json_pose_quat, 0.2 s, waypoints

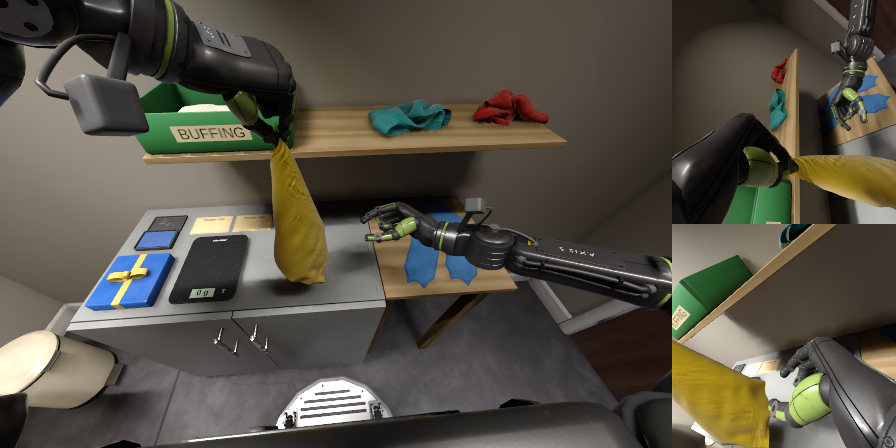R 415 -104 1009, -2 95 -30, 100 2 -1, 19, tips 15 23 125, 15 71 126, 6 43 74, -10 40 66, -22 39 60. L 408 48 1230, 43 -6 -90, -32 92 -22, 0, tips 20 -41 125, 17 -50 125, 6 -45 63, -10 -43 56, -22 -42 51. Base. Camera 101 -7 1380, 67 -5 -74, -8 -100 0
{"right": {"position": [0.415, -0.104, 1.009], "rotation": [0.425, -0.566, -0.575, -0.410], "gripper": 0.019, "thumb": [0.015, 0.023, 0.125], "index": [0.015, 0.071, 0.126], "middle": [0.006, 0.043, 0.074], "ring": [-0.010, 0.040, 0.066], "little": [-0.022, 0.039, 0.060]}, "left": {"position": [0.408, 0.048, 1.230], "rotation": [0.209, -0.185, 0.958, -0.073], "gripper": 0.000, "thumb": [0.020, -0.041, 0.125], "index": [0.017, -0.050, 0.125], "middle": [0.006, -0.045, 0.063], "ring": [-0.010, -0.043, 0.056], "little": [-0.022, -0.042, 0.051]}, "base": [0.000, 0.000, 0.000]}

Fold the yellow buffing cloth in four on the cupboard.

{"right": {"thumb": [0.015, 0.022, 0.125], "middle": [0.006, 0.043, 0.073], "ring": [-0.010, 0.040, 0.067], "little": [-0.021, 0.039, 0.060]}, "left": {"thumb": [0.020, -0.078, 0.105], "index": [0.024, -0.016, 0.105], "middle": [0.006, -0.044, 0.063], "little": [-0.021, -0.042, 0.051]}}
